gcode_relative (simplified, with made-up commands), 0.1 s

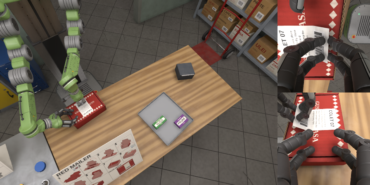R 587 -179 949, 1 82 -57, 100 0 2, 36, tips 18 -26 147, 18 26 147, -18 23 145, -18 -26 146. L 526 -92 948, -1 -1 -100, -100 0 1, 1, tips 18 12 149, 18 -5 144, -18 -5 145, -18 13 148. Base. Camera 1121 -128 2009, -34 32 -88, 63 77 4

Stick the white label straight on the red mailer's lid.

T1 G91 G1 X0.0 Y0.0 Z0.0 A0.0 B0.0 C0.0 S36.4
T2 G91 G1 X-0.5 Y0.2 Z0.3 A0.0 B0.0 C0.0 S0.0
T2 M100 (thumb) 0.0 9.3 2.5
T2 M100 (index) 0.0 -9.7 2.7
T2 M100 (middle) 0.0 -10.8 3.6
T2 M100 (ring) 0.0 9.3 3.5
